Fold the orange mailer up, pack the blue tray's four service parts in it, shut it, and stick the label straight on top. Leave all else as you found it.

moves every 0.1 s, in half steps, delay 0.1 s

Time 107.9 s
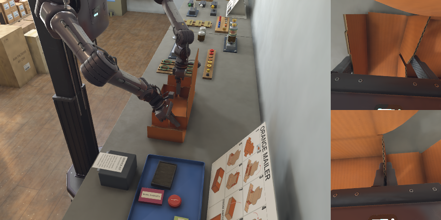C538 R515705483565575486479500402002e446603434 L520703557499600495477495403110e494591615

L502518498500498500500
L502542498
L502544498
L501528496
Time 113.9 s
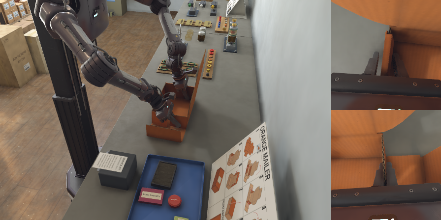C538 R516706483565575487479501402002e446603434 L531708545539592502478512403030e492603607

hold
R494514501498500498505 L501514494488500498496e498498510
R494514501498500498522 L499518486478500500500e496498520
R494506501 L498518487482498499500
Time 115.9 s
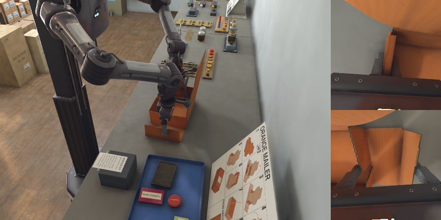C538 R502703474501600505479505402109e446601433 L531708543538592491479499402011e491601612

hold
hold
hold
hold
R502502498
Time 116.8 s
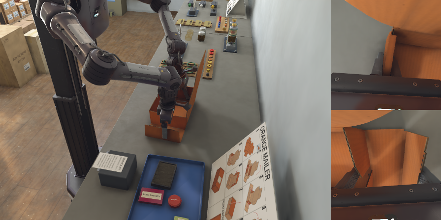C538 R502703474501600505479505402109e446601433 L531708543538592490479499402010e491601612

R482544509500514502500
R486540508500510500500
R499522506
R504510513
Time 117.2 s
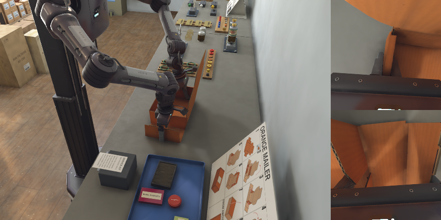C538 R500710476502600505472505404109e445605435 L531708543538592490479499402010e491601612

R505502519
R505502517
R502500511502500500500
R503488509
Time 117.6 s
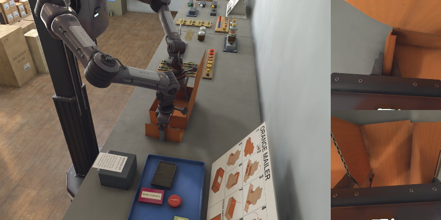C538 R500711477501600503472504404110e447606437 L531708543538592490478499402010e491601612

R504472511
R504462513504500499500
R505458515509500497500
R505452517521500494500
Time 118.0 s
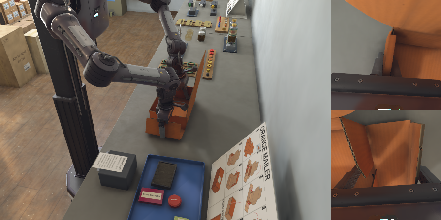C538 R500704478502600506472506404110e446604435 L531708543538592490478499402010e491601612

R507446519532500490500
R509448518538502480500e444480447
R513454517540504473500
R523464520534506468500
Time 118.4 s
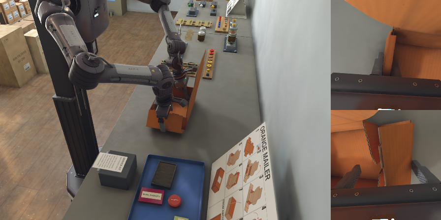C538 R501695481512596527472529408110e438601426 L531708543538592490478499402010e491601612

R532474526528510467500
R537480533529512465500
R542486538531514461500
R544488538537514462500
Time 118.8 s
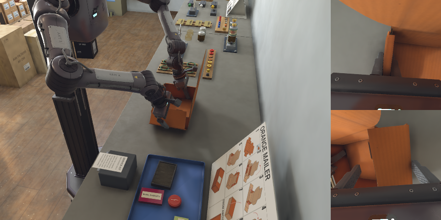C538 R507688481540582540474552419110e421600418 L532708544538592492480500402010e491601612

R542494536543512465500
R543504532550508470500
R539514531551504475460
R530520536540500481500
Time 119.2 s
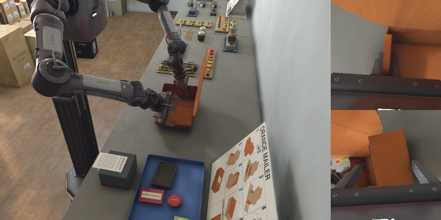C538 R512684481556565551478571433109e415601417 L532708546538592494482501402010e491601612

L499518494499506496505
R505496507
hold
L498518502499502496500
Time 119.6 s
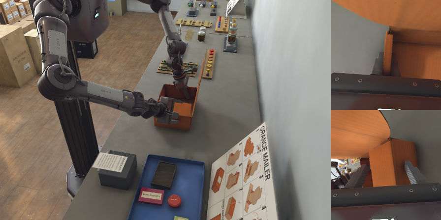C538 R515687486560554559483581443072e415607420 L532708543538592492480500402009e491602611

R500502500498500502483
R504512501485500505500 L498518500
R505518505472500509487
R505522507466500510500e533494506
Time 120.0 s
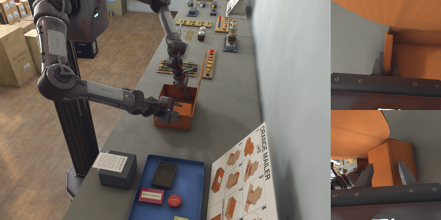C538 R515689484558562552480573435043e417606420 L532708543538592493480501402009e491602611

R504524511461498511491
R501530506457498513500
R501532508455500514490
R499534504452500516500
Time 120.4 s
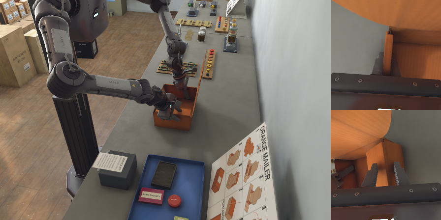C538 R515692485552580529475547416030e425606422 L532708543538592493480501402009e491602611

R500544502452500518497
R498556500452500520500
R495568493452500520500e565524556
R508506499504500501500e494500497 L508502499500500502500
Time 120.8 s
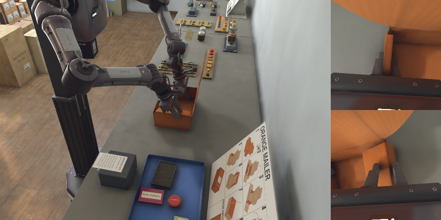C538 R516691485546589502472517406028e436607429 L532708543538592492480500402009e491602610

hold
hold
hold
hold
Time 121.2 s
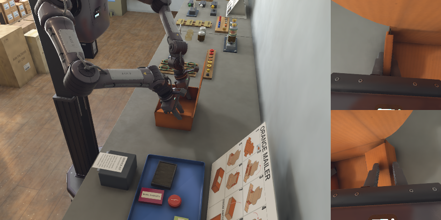C538 R518692484547588511472526408028e432606426 L533708543537592493480500402009e491601611

L495510505500500500509
L495518503
L495526503
L495532503
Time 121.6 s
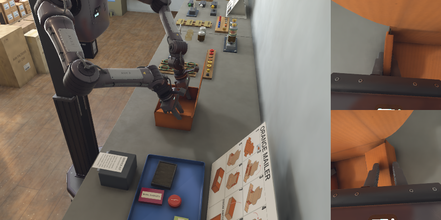C538 R517692485547587510472526408028e432606426 L533708543537592492479500402009e491601610

L495538505
L495538503
R499502504500500500503 L497538504
L497536504
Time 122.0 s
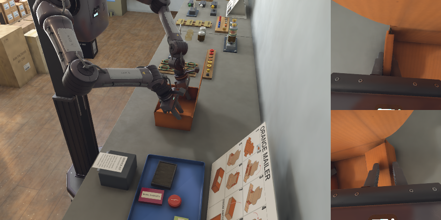C538 R517692485548587510472526408028e432606427 L533709543535593493479500402010e491602609

L497526504
L497518504
R500500500500498502497 L497514504
hold
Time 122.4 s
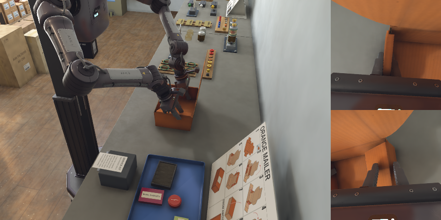C538 R517692485547587510472526407031e432607427 L533709543535593493479500402010e491602610

R500498500500500500500
R500498502500500500496
hold
hold
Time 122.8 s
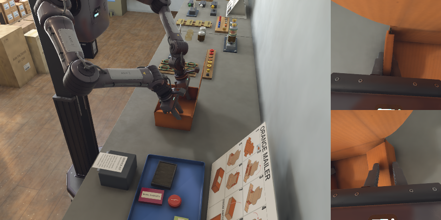C538 R517692484547588510472525407028e432606427 L533709543535593493479500402010e491602610

R501498504500500500511 L497514504499500494505
hold
hold
hold
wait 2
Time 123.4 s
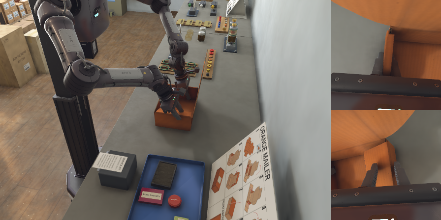C538 R517692485547588510472525407039e432606427 L533709543535593493479500402009e491602610

R500502500498496500500 L499516504
R500504498495488503500 L499520504
R502510498493486505500
R504514501493492503500 L499522504
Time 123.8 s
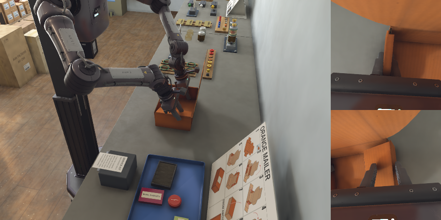C538 R517693485545589510477523405039e433606427 L533709543535593493479500402009e491602610

R506516503493498503500
R506518501491500503500
R506516501494500501500
hold
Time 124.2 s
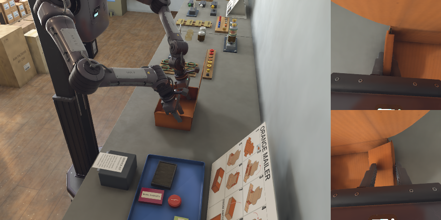C538 R518696485543590506479517404039e436608430 L533709543535593493479500402009e491602609

hold
hold
R507508497496500501493
R511516494493500503490
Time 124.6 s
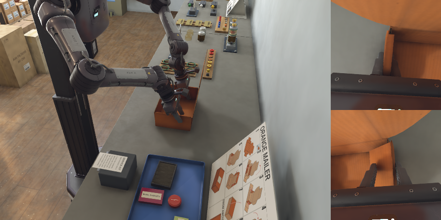C538 R518697485543590506479516404039e436608430 L533709543535593493479500402009e491602609

R512518492489502502489
R510518490485502503491
R510518479479500504500
R510520469473500505500
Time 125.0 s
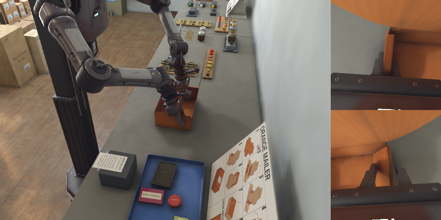C538 R521701483541591495479505402039e441609435 L533709543535593493479500402009e491602609

R506520469473500505500e530502528
R500524467475502506500e526502527
R497526473481502505500
R498528479
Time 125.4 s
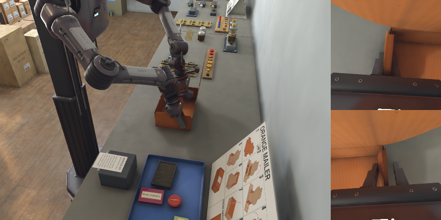C538 R521704479538591482479489403031e446610440 L533709542535593492480500402009e491602609

R495528481491502503500
R495524483489502502500
R495522485489500502500
R494526487
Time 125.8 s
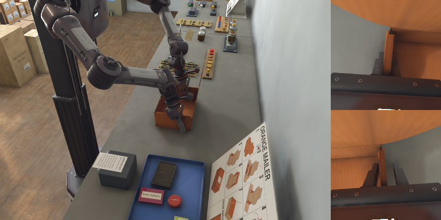C538 R521707478537590478479485403031e447611442 L533709542535593492480500402009e491602609

R494532489498502502500
R496538489500502500500
R496538491500502498500
R497536491500502498500
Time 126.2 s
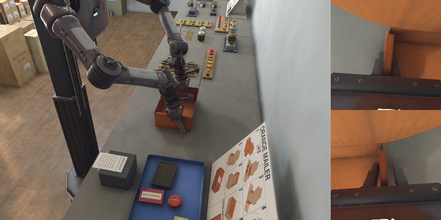C538 R521708478537591480479487403030e447612443 L533709542535593492480500402009e491602609

R497536491
R497532493499500496500
R499520494
R499508496
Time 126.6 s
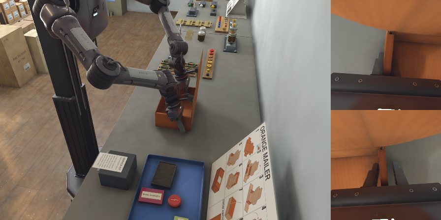C538 R521708479536592481479488403030e447612443 L533709542535593492480500402009e491602609

R501506496
hold
hold
R499506496505500497505 L499522508501500492526
